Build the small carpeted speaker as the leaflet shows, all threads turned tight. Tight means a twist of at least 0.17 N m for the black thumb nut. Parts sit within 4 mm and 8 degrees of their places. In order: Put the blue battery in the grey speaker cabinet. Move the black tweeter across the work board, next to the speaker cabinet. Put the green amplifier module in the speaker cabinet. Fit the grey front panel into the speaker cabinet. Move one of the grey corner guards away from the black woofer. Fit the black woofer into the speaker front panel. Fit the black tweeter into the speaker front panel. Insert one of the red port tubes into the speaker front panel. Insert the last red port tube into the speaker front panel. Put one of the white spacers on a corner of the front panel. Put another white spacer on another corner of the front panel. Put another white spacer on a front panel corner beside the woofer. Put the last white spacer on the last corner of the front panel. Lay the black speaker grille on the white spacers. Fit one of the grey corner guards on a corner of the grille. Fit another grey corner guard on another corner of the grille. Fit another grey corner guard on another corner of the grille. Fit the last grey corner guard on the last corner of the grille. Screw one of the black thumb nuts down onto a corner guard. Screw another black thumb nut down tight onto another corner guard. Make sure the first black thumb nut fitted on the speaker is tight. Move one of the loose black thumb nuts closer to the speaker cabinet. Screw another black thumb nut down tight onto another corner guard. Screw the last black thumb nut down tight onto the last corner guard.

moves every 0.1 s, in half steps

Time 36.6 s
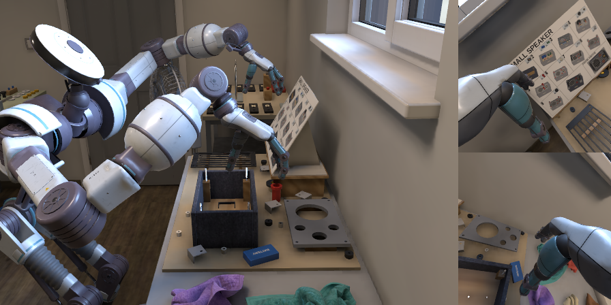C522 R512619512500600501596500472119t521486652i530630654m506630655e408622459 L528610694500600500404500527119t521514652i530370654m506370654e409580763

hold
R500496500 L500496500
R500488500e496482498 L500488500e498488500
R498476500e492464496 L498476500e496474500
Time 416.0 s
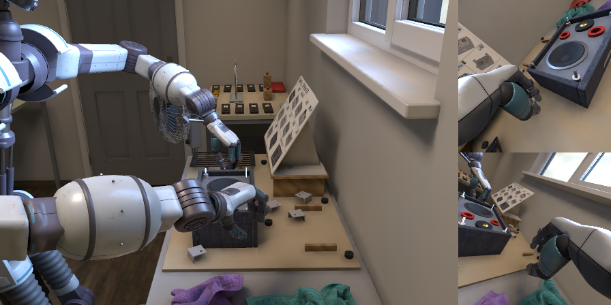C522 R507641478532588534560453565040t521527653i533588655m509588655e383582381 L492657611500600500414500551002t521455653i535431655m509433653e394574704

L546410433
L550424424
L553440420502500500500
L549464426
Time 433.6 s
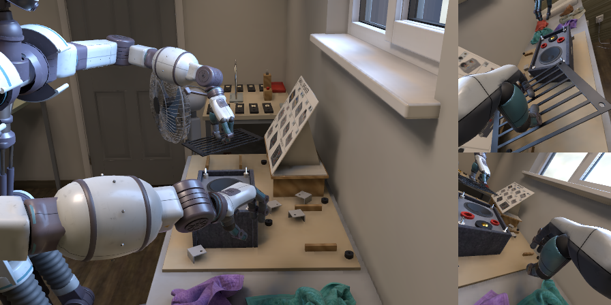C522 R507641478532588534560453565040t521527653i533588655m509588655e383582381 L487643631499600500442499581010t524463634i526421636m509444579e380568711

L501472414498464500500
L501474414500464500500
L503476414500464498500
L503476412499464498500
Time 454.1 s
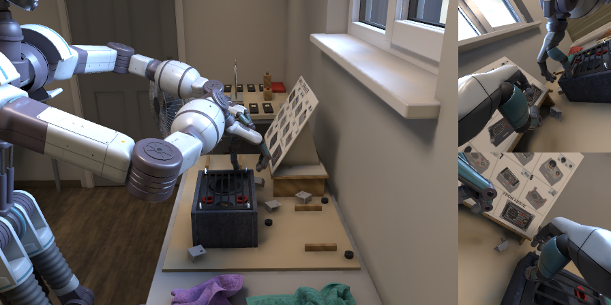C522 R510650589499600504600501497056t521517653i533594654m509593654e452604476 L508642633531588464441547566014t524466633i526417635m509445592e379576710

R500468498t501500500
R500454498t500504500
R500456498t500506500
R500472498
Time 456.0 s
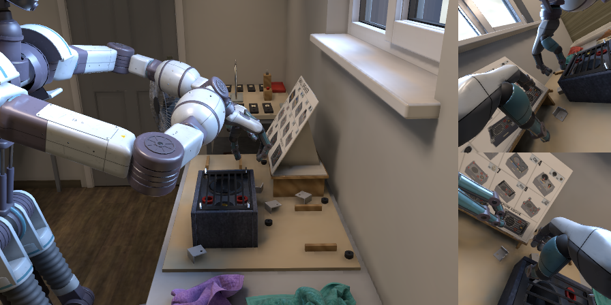C522 R511640589500600504600501497051t521522653i533593654m509593654e453600476 L508642633531588464441547566119t522513652i533372654m509374654e379576710

Lt500501500
R500500494 L500502500t500493501i500502500m500503500
R498500467499496498500e495494462 L500508494504504499500t500489501i500505500m500507500
R496500433500490494500e488494423 L499514485509510496500t500487501i500508500m500510500
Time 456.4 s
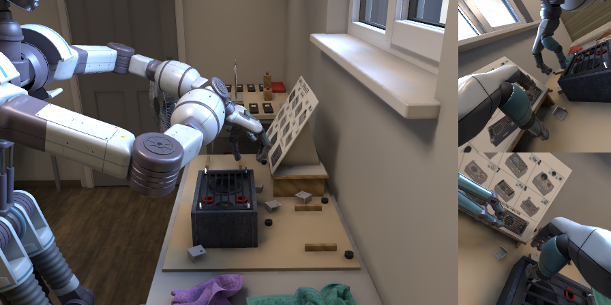C522 R510640586500600504600500498051t521522653i533593654m509593654e453599473 L508643633531588465442547567110t521507653i533377656m509374654e379577710

R495500398500484492500e475498385 L500516482510512494500t500489500i500506499m500510500
R494504377500478490500e459500360 L499518479509512496500t500490500m500511500
R494502369501474486500e444494346 L499516479510514494500t500490500i500505499m500511500
R492500368502470484500e430490342 L499516481512514495500t500489500i500507499m500511500
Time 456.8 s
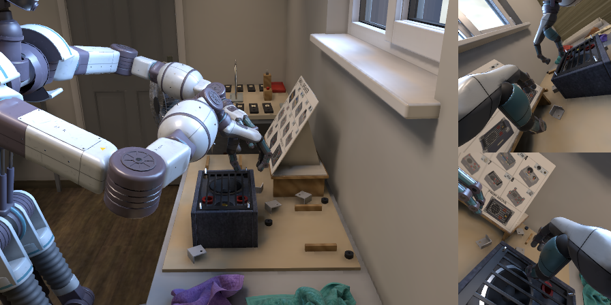C522 R510640563509600505599491513051t521522653i533593654m509593654e445598446 L509646629532589468451544575087t521493653i533385655m509388654e382578709

R490504368502468482500e417490343 L498522485514516493500t500489500i500510500m500511500
R492504368504466483500e404486348 L500520484515518491500t500489500i500510500m500511500
R494502369506464483500e392476354 L500518482515518491500t500490500i500511500m500511500
R494502367509464482500e385468364 L500516482515518491500t500491500i500511500m500511500
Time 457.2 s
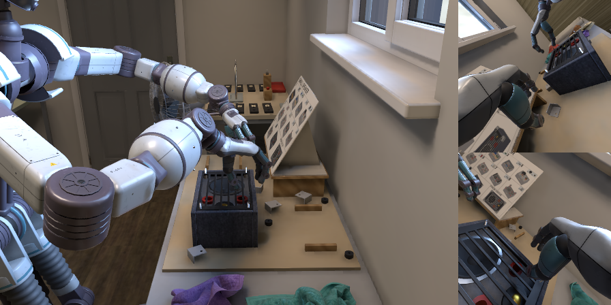C522 R509640535521597510590477536051t521522653i533593654m509593654e426595414 L508651626533591474463538585060t521480653i533398655m509402655e386580707

R492504366509464482500e382460378 L499520481515520491500t500492500i500511500m500511500
R492504366508466483500e384452393 L499520481515520489500t500492500i500511500m500511500
R495500371510468486500e396440412 L499514485513518489500t500492500i500511500m500511500
R495506377511472488500e414432431 L499518487513518491500t500491500i500511500m500511500
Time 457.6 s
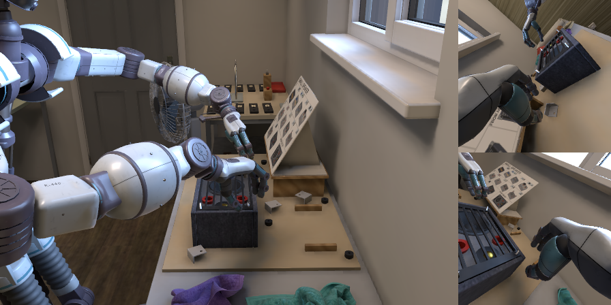C522 R507641508529593522575464555051t521522653i533593654m509593654e402585391 L508654622537590478478531593036t521470653i533412655m509416655e390581705

R499504403508480492500 L500514490510514494500t500490500i500511500m500505500
R502500435505488495500 L500510492507508496500t500492500i500506500m500505500
R502502459505492497500 L501508496505506497500t500497500i500506500
R501502463502494499500 L501506496505506497500t500501500i500501500m500501500
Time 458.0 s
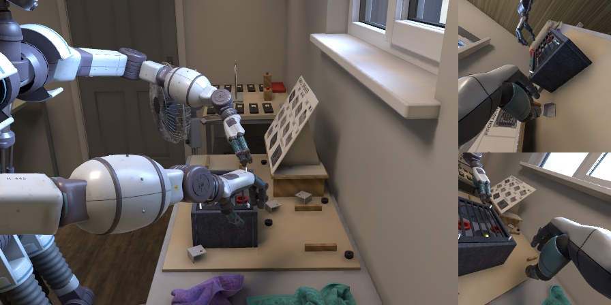C522 R507641493531590529566457561051t521522653i533593654m509593654e393575384 L508657621539590481487526596018t521461653i533422655m509423655e392582704

R499502463502494499500e488470491 L499504496505506497500t500496499i500504499m500503499
R500500459502494499500e482488489 L500504494505506497500t500498500i500502500m500501500
R498502456502494499500e472514489 L498508491505508495500t500495499i500503499m500503499
R498502452503492497500e462534488 L499514487508512494500t501492498i500505499m500504499
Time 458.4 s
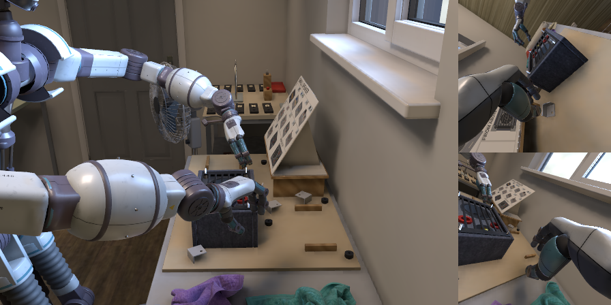C522 R506641485531589532563455563051t521522653i533593654m509593654e389572382 L508658620540590482492523597013t521459653i533425654m509425654e393583703

R500498451503492497500 L499514485511516490500t500501500i500499500m500499500
R499502471 L498520483513518489500i500498501
L498522483513518489500
L500518484511518488500e516500492
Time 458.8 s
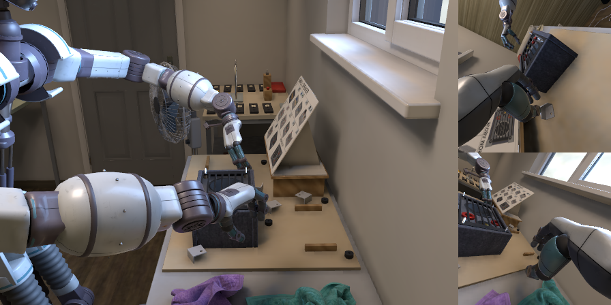C522 R506641478532588535560453565051t521522653i533593654m509593654e384577381 L508662616545588485506514599013t521459653i533425655m509425654e396584702

L499520485511518490500
R498500500 L499518485510514492500
L498516485508512492500
L498514485508510494500
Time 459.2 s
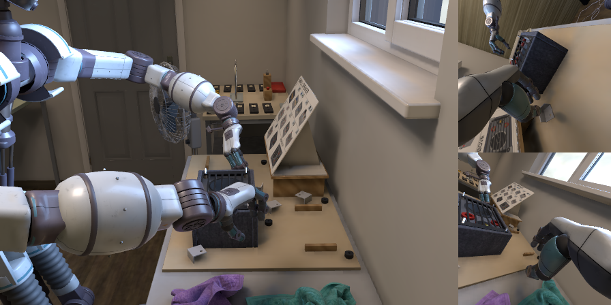C522 R506641478532588534560453565051t521522653i533593654m509593654e384577381 L508666613550586486518506598014t521459653i533425655m509424654e399585700

L499514487505508495500
L501514488505508495500
L500514490505508495500
L500508494
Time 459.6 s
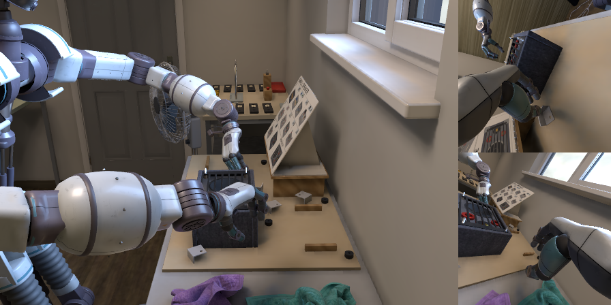C522 R506641478532588534560453565051t521522653i533593654m509593654e384577381 L508669610552584486524501597014t521459653i533425655m509424654e401586698

L499502498500502498500
hold
hold
hold
